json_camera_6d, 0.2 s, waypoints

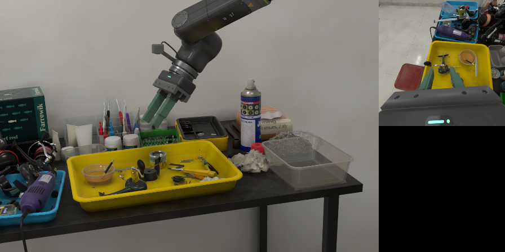R -88 -16 1283, -54 84 -8, -47 -23 85, 40. Camera 1267, -4 -95 -30
{"arm": {"position": [-0.088, -0.016, 1.283], "rotation": [-0.695, -0.496, -0.521, -0.475, -0.228, 0.850], "gripper": 0.040}}

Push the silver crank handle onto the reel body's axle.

{"done": true}
